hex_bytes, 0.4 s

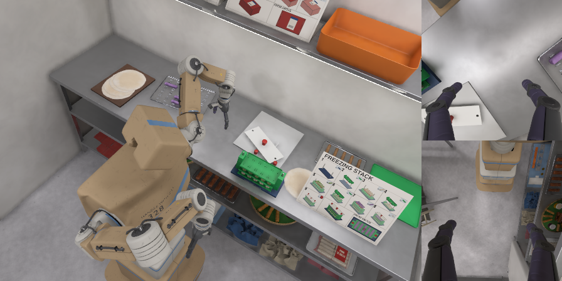R 64 1172 454, 0 100 0, 53 0 85, 126, tips 0 -74 146, 0 74 147. L 169 1275 1175, -1 100 -1, -46 1 89, 112, tips 0 65 147, 0 -64 147. Base. Camera 1414, 7 78 62, 100 -9 0

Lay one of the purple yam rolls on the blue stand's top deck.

8008008008008008000008008008008008008008BDD3790780F7F73FB1CA800800800800800800800800800
